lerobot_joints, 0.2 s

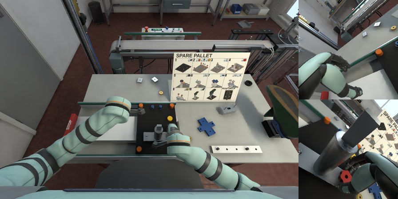R joints 2 23 -52 121 15 -104 101, 295 -93 92, 1 6 -100, 98 -19 0, 30, tips 12 17 104, 21 59 105, 5 61 105. L joints 21 23 -44 124 48 -139 121, 370 121 190, 0 0 -100, -94 -35 0, 52, tips 12 -7 104, 17 -72 105, 3 -72 105. Torso joints 378. Base. Head 0 54. Camera 73 1 718, 57 0 -82, 0 -100 0
{"right_j1.pos": 2.3, "right_j2.pos": 23.1, "right_j3.pos": -52.3, "right_j4.pos": 120.9, "right_j5.pos": 14.5, "right_j6.pos": -103.7, "right_j7.pos": 100.7, "right_grip.pos": 37, "right_thumb_x.pos": 11.8, "right_thumb_y.pos": 17.3, "right_thumb_z.pos": 104.3, "right_index_x.pos": 20.9, "right_index_y.pos": 59.3, "right_index_z.pos": 105.3, "right_middle_x.pos": 5.5, "right_middle_y.pos": 60.9, "right_middle_z.pos": 105.3, "left_j1.pos": 20.7, "left_j2.pos": 22.6, "left_j3.pos": -43.9, "left_j4.pos": 124.0, "left_j5.pos": 47.8, "left_j6.pos": -138.8, "left_j7.pos": 121.5, "left_grip.pos": 64, "left_thumb_x.pos": 12.3, "left_thumb_y.pos": -7.1, "left_thumb_z.pos": 104.4, "left_index_x.pos": 17.4, "left_index_y.pos": -71.6, "left_index_z.pos": 105.2, "left_middle_x.pos": 3.2, "left_middle_y.pos": -71.6, "left_middle_z.pos": 105.2, "t1.pos": 377.8, "forward.pos": 0.0, "left.pos": 0.0, "turn_left.pos": 0.0, "pan.pos": 0.1, "tilt.pos": 54.3}

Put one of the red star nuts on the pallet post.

{"right_j1.pos": 12.1, "right_j2.pos": 39.2, "right_j3.pos": -60.1, "right_j4.pos": 124.0, "right_j5.pos": 21.0, "right_j6.pos": -80.8, "right_j7.pos": 82.9, "right_grip.pos": 48, "right_thumb_x.pos": 12.2, "right_thumb_y.pos": 13.1, "right_thumb_z.pos": 104.3, "right_index_x.pos": 20.9, "right_index_y.pos": 64.4, "right_index_z.pos": 105.4, "right_middle_x.pos": 5.5, "right_middle_y.pos": 65.4, "right_middle_z.pos": 105.4, "left_j1.pos": 20.7, "left_j2.pos": 22.6, "left_j3.pos": -43.8, "left_j4.pos": 124.1, "left_j5.pos": 47.9, "left_j6.pos": -138.9, "left_j7.pos": 121.4, "left_grip.pos": 64, "left_thumb_x.pos": 12.4, "left_thumb_y.pos": -7.4, "left_thumb_z.pos": 104.4, "left_index_x.pos": 17.4, "left_index_y.pos": -71.6, "left_index_z.pos": 105.2, "left_middle_x.pos": 3.3, "left_middle_y.pos": -72.3, "left_middle_z.pos": 105.2, "t1.pos": 377.0, "forward.pos": 0.0, "left.pos": -0.1, "turn_left.pos": 0.0, "pan.pos": 0.1, "tilt.pos": 54.3}
